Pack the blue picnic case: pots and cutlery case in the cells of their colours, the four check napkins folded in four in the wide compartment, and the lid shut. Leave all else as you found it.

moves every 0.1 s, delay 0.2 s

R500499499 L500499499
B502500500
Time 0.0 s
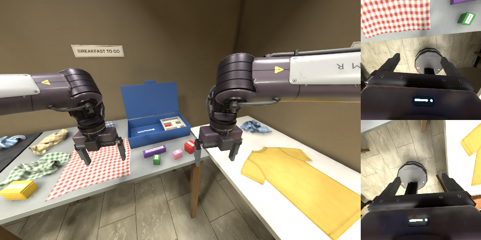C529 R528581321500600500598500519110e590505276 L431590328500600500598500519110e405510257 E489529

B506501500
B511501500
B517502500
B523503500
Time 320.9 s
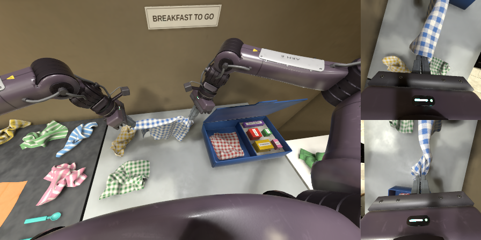C553 R512609335464593487466500594002e598540303 L450609325536592515540500408002e378538257 E492552

R505474488499506504500 L500475487501507497500
R505474487499505504500 L500475487501507497500
R505475487499505503500e510494489 L500475487501507497500
R504475488499505503500 L499474487501507497500
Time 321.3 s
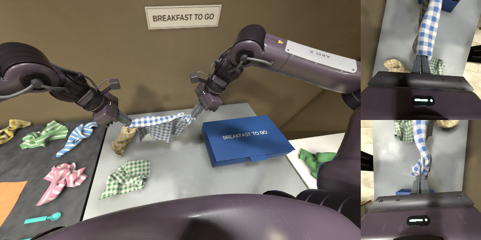C553 R513597330458590489474499597002e605539297 L450598319542590512529499404002e376537251 E492552

R504475488499505503500 L499474486500507497500
R505477489499505503500 L499476487500507497500
R504485493499503502500 L499486492500504498500
hold
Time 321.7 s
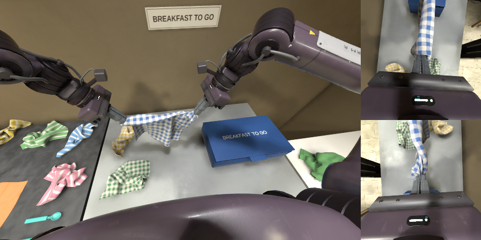C552 R515587325452587492482500598002e610538291 L451587314548587509518500402002e374536247 E492552

hold
hold
hold
hold
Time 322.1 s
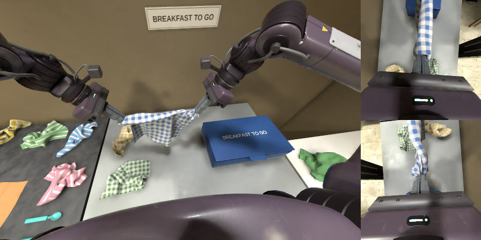C552 R515584324451587492484500599002e612538290 L451584313550586508515500401002e374536245 E492552

hold
hold
hold
hold
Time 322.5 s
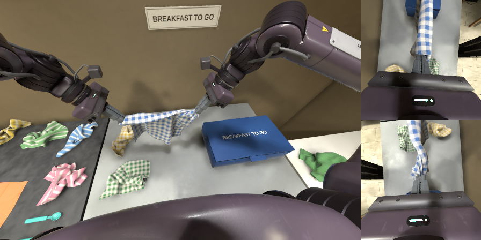C552 R515584323451587492484500599002e612538290 L451584313550586508515500401002e374536246 E492552

hold
hold
hold
hold
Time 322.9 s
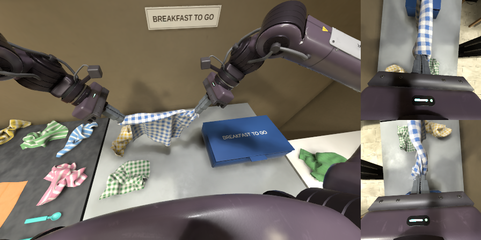C552 R515584323451587492484500599002e612538290 L451584313550586508515500401002e374536245 E492552

hold
hold
hold
hold
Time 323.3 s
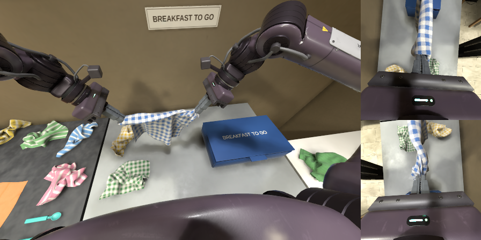C552 R515584323451587492484500599002e612538290 L451584313550586508515500401002e374536245 E492552

hold
hold
hold
hold
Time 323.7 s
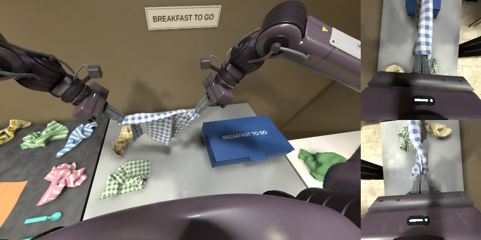C552 R515584323451587492484500599002e612538290 L451584313550586508515500401002e374536245 E492552

hold
hold
hold
hold
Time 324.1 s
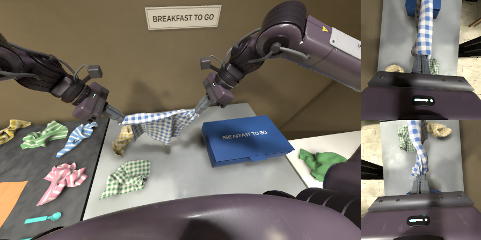C552 R515584323451587492484500599002e612538290 L451584313550586508515500401002e374536245 E492552

hold
hold
hold
R498504498499501503500 L504491498500500502500
R495509496499501507500 L510482498499500504500
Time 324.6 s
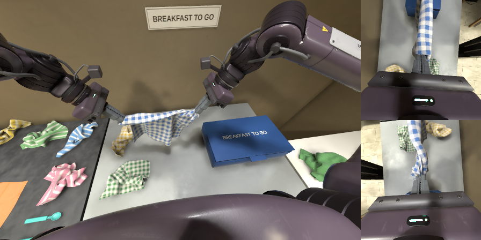C552 R515584323451587492484500599002e612538290 L451584313550586508515500401002e374536245 E492552

R495511495499500509500 L514479498499499505500e511480514
R494510495499500510500 L516479498500499504500e512478511
R493510494499500510500 L516480498499500503500e512477509
R492510494499500510500 L514480498499500503500e514475508
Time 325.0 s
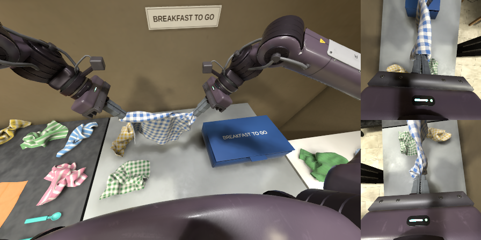C552 R513587322443582491485501599002e615542287 L454578313546588507516500401002e377531249 E492552

R492510495499500510500 L514479498500500503500e514476507
R493510495499500510500 L514479497500500503500e515478508
R493510494499500510500 L514480497499500503500e516477506
R493509494499500510500 L514480498499500503500e518475504
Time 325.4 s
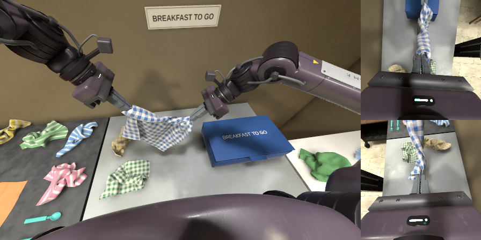C552 R510592320432572489485500599002e619547282 L461569312542591507516500401002e382520252 E492552

R493509495499500509500 L514480498500500503500e519475502
R493509495499500509500 L514480497500500503500e519476500
R493509494499501510500 L513480497500500503500e520479502
R493509494499501509500 L512481498500500503500
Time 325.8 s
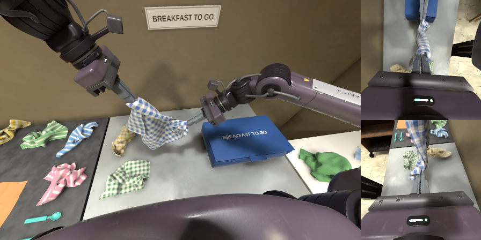C552 R506597318422561487484500599002e621551278 L467560312537593506516500401002e389509253 E492552

R496505497499500505500 L507488498
R498501499
L499500499
hold
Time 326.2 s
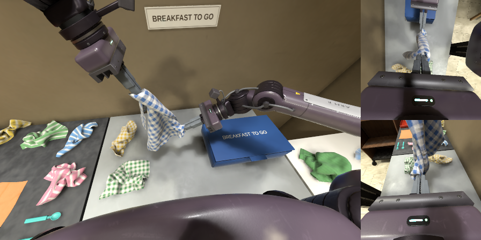C552 R504600317415551487485500599002e622554276 L472553311533594505516500401002e395502253 E492552

hold
hold
hold
R500499499500500500540
